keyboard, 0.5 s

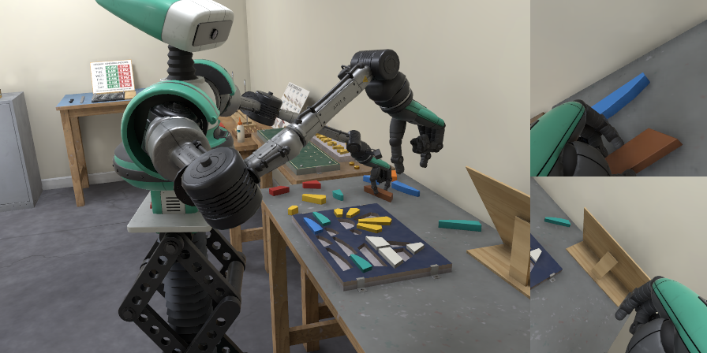R 262 302 934, 1 100 0, 88 -1 48, 27, tips 15 18 125, 15 76 126, 7 44 74, -10 40 66, -21 39 60. L 380 655 1741, 3 100 1, -87 3 -49, 15, tips 15 -26 124, 15 -68 125, 7 -43 74, -10 -40 66, -21 -39 59. Base. Camera 1522, -2 32 95, 100 5 0

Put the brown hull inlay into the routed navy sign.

L> a2 r31 s7 e3 x15 thumb 0 -3 0 index 0 2 0 middle 0 0 -5 ring 1 0 -5 little 0 -1 -5
